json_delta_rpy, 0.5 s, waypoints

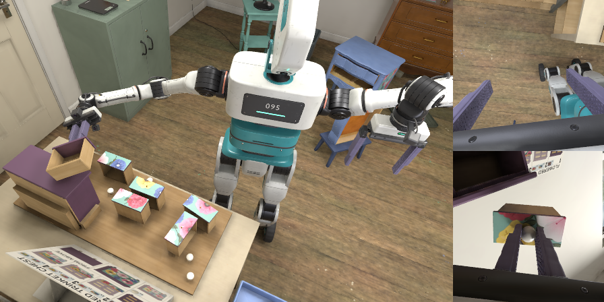R 340 -642 305, 94 32 13, -34 85 40, 23. L 340 299 467, 0 0 -100, 0 -100 0, 128. Base. Camera 944 -82 1106, -65 -4 -75, -16 98 8

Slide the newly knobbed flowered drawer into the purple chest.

{"right": {"position": {"x": -86.6, "y": -50.6, "z": -48.5}, "rotation": {"roll": 2.8, "pitch": -21.3, "yaw": -30.7}, "grip": 0.00}, "left": {"position": {"x": 0.2, "y": -0.3, "z": 0.0}}}
